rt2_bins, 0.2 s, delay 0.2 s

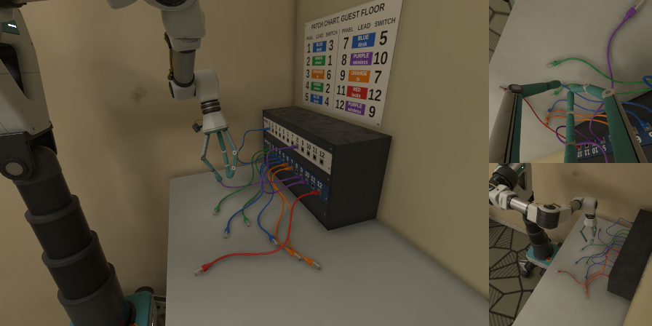R 507 -13 930, 11 -24 -96, 96 26 4, 15, tips 0 -29 200, 6 3 200, -6 3 200. Base. Camera 395 -685 1262, 22 89 -40, 96 -27 -6

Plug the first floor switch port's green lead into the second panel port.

0 117 114 119 131 128 104 233 128 128 128 128 128 128 128 128 128 128 128 128
